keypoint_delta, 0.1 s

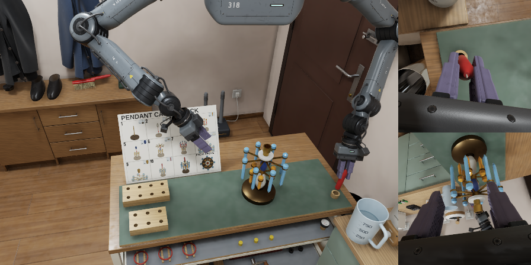R 37 716 837, 62 79 1, -2 0 100, 60. L 577 878 839, -5 93 -36, -99 -1 12, 19. Base. Camera 1016, 1 63 78, 100 -2 0

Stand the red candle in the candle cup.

R500500500 L484469509512502502493502506 B500500500
